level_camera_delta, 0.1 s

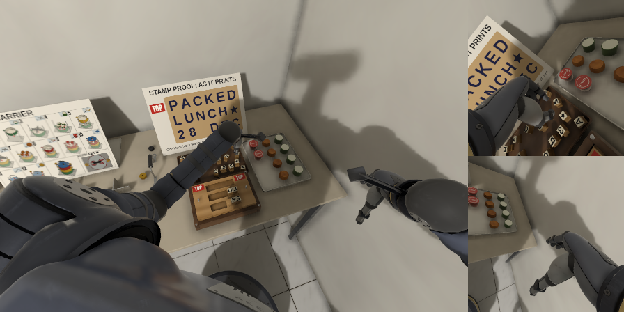R 328 448 208, 0 100 0, 49 0 87, 96, tips 15 -12 123, 21 106 124, 4 106 125, -13 107 122, -28 104 102. L 11 616 518, 0 100 -1, -11 -1 -99, 12, tips 15 -28 124, 15 -67 126, 6 -43 71, -10 -41 65, -22 -40 59. Base. Head 29 52. Camera 709, 0 79 61, 100 0 0

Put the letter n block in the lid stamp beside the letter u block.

R500500500500500500500 L502527521501506499500t499500500i500500500m500500501r500501501l500500500 B500500500
